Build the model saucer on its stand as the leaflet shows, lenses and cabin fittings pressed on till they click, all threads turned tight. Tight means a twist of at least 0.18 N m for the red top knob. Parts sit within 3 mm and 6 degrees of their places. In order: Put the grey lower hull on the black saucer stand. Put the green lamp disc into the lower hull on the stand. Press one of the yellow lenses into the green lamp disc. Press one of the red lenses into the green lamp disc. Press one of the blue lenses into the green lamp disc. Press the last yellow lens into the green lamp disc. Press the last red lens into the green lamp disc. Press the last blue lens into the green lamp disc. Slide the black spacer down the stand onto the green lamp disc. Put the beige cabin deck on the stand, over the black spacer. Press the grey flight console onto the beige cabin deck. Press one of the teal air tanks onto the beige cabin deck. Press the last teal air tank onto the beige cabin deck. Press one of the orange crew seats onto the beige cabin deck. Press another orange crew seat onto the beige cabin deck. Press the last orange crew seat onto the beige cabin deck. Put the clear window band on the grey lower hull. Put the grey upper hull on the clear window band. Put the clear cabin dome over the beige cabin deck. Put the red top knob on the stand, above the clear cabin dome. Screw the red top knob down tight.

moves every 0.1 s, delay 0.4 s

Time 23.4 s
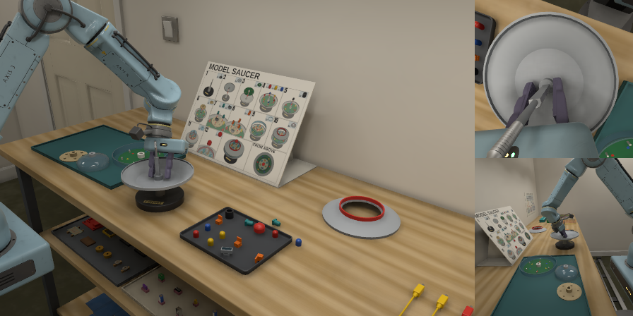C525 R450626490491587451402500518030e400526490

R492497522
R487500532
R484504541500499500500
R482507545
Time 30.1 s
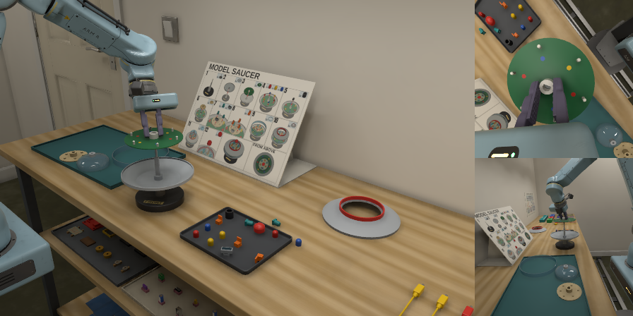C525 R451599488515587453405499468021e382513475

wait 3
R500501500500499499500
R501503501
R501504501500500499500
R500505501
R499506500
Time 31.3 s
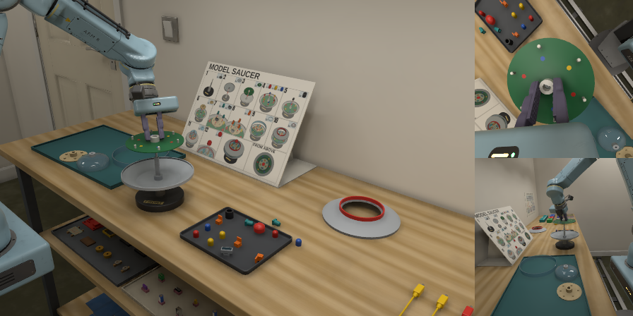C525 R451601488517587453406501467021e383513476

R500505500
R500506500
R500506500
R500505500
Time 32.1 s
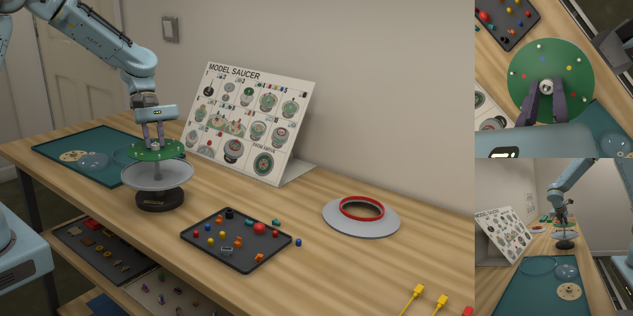C525 R451606488517587453405501467021e385514478

R500505500
R500505500
R500506500
R500505500
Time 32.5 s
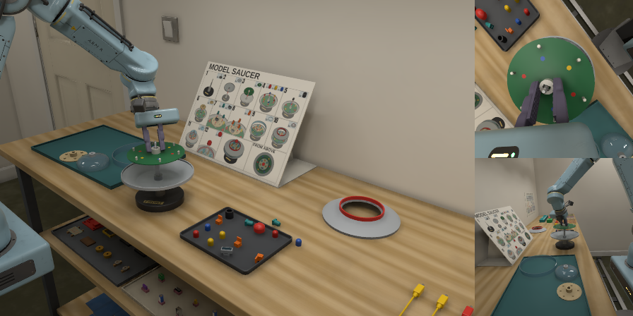C525 R451608488517587453405501467021e386515479

R500504500
R500503500
hold
hold
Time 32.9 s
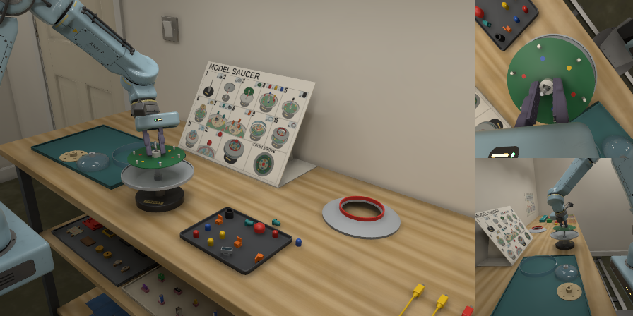C525 R451611488517587453406501467021e387516480

hold
R500503500
R500508500
R500513500
R500517500
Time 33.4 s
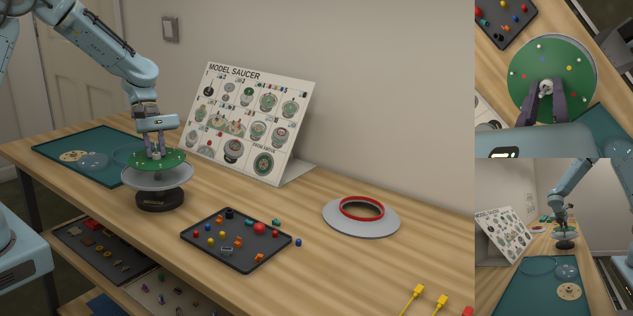C525 R451612488517587453405501467021e388516480

R500518500
R500517500
R500513500
R500508500
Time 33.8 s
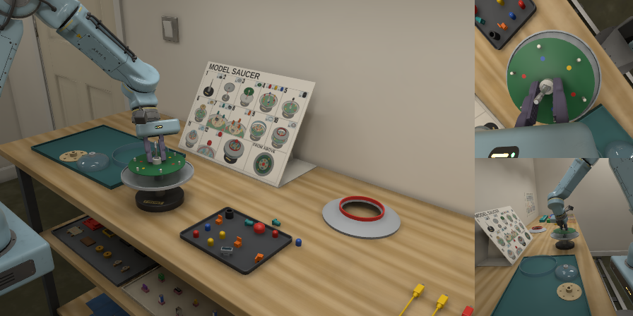C525 R451615488517587453405500467021e389517481

R500504501
hold
hold
R500500500
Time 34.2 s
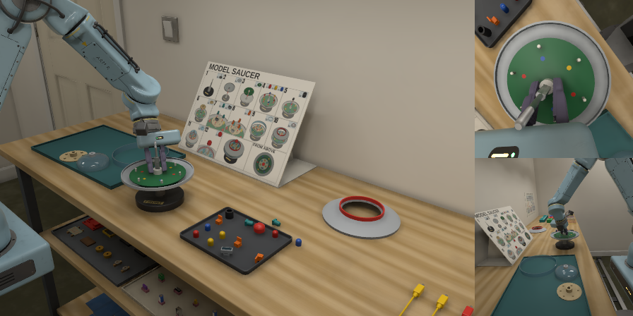C525 R451623488517587453405500467021e392519484

hold
hold
hold
R500500500500500500510
R500500500500500500509
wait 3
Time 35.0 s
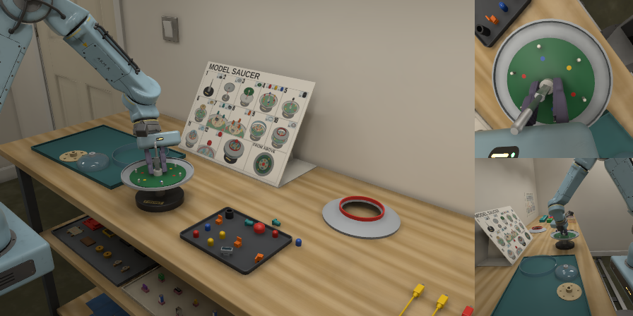C525 R451623488517587453405501467021e393520485

hold
R499495503
R497488506
R495479511
R495473513
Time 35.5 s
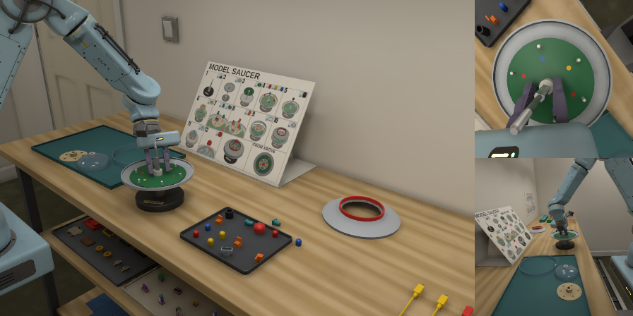C525 R451623488517587453405500467030e393520485

R497471509
R499470503500500500493
R502468497501503500500
R506468493503505501500
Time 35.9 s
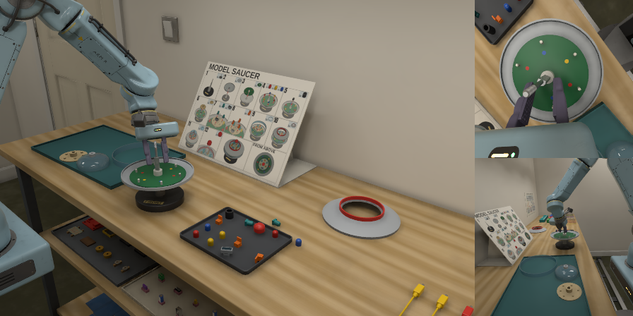C525 R449617491517587453406501467030e390518483

R512477487505509501500
R516489482506513502500
R521502476507515502500
R525510474507516501500
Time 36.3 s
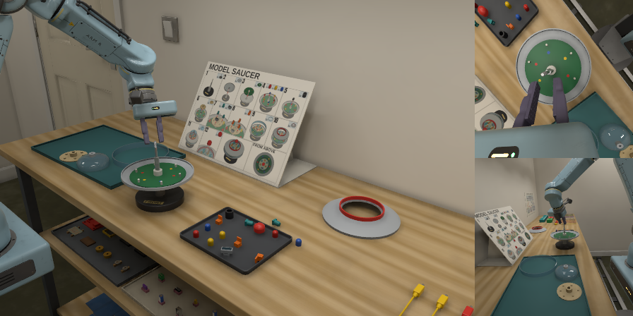C525 R449605492516587453405501469023e384514479

R526515472508517500500
R526518474508517500500
R525520474508517500500
R525521474508517499500
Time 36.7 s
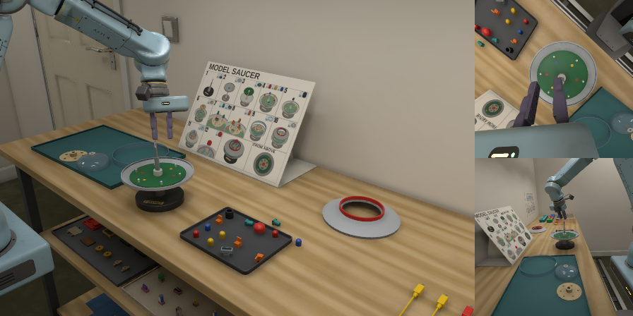C525 R457600484505592460401501489023e387514475

R525522474508516498500
R524522475508516498500
R525523476508517497500
R525524476508517496500
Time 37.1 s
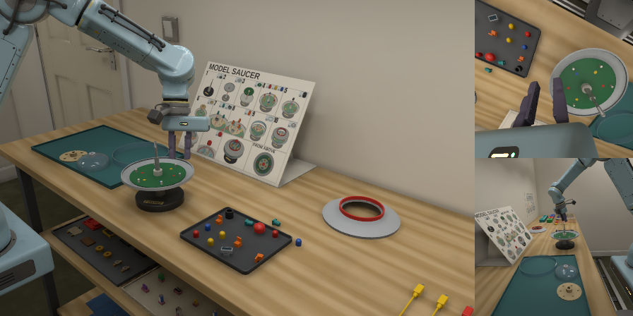C525 R469608472496596471401500514023e399519473

R524525477508516496500
R523525477507516496500
R522525478507516496500
R520523482506514496500
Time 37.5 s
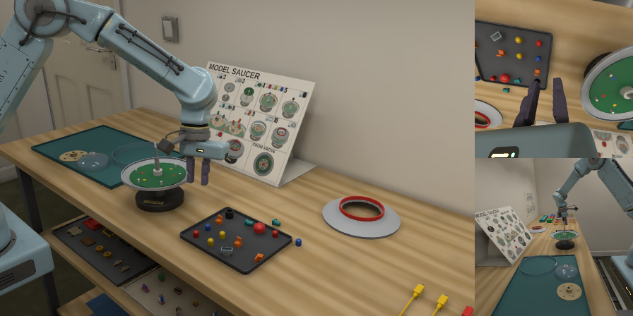C525 R479618461494599484408500539023e411525468

R514519486504511496500
R509513491503508497500
R505507495
R503504497501502499500
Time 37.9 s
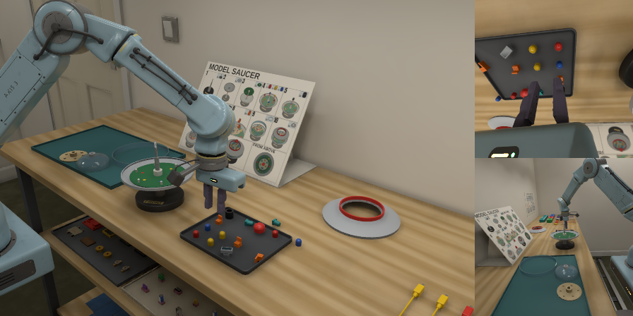C525 R488627453496600495418500557023e421532462

hold
R500500500
hold
hold
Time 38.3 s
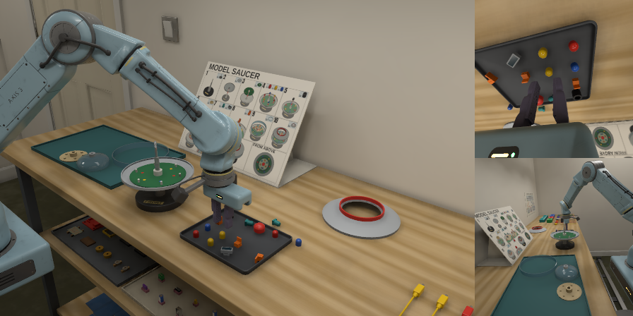C525 R493633448500600500426500567023e426536458

hold
hold
hold
R499500500
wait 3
R500506500
R500512501
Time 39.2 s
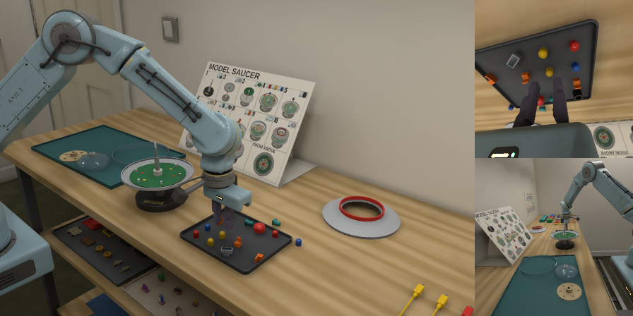C525 R493634448500600500426500568023e426536458

R500517501
R500517500
R501512499
R501507499
hold
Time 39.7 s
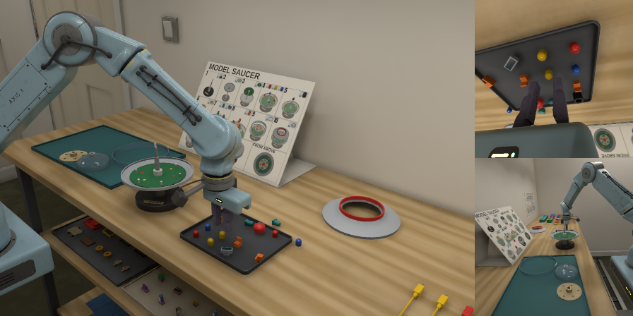C525 R493636448500600500426500568023e427537458

hold
R500499500500500500477
hold
hold
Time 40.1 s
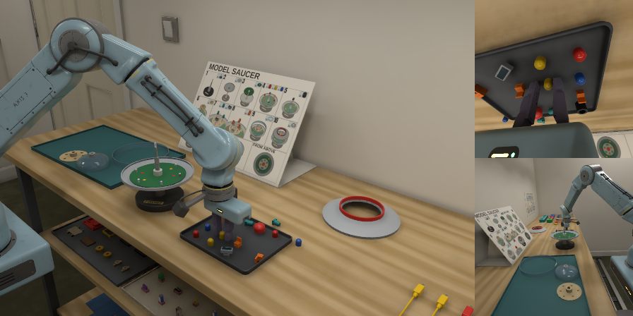C525 R493642448500600501426500568023e430540458

hold
hold
hold
R500494500
